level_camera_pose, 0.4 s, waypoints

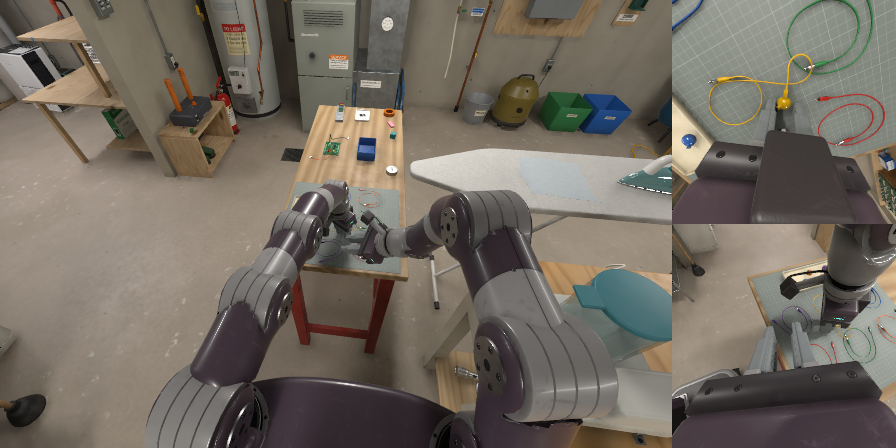R 38 655 495, -65 62 44, 40 -22 89, 24. L 26 777 642, 13 98 15, 74 1 -67, 24. Camera 792, 0 75 66, 100 0 0
R509664374435562544540478589024 L506694411513598515574501433024

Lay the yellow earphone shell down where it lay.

L503681408513598516574501433024
